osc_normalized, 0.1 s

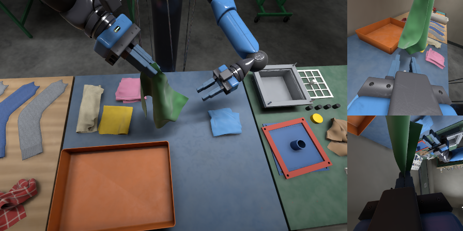R 487 -27 392, 35 75 -56, -92 38 -7, 5. L 432 147 198, 43 -83 -34, -89 -46 -1, 29. Base. Camera 738 10 704, -39 5 -92, 0 100 6

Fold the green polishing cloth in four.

[0.000, 0.000, 0.000, 0.000, 0.000, 0.000, 1.00, 0.000, 0.000, 0.000, 0.000, 0.000, 0.000, 0.38, 0.000, 0.000, 0.000]
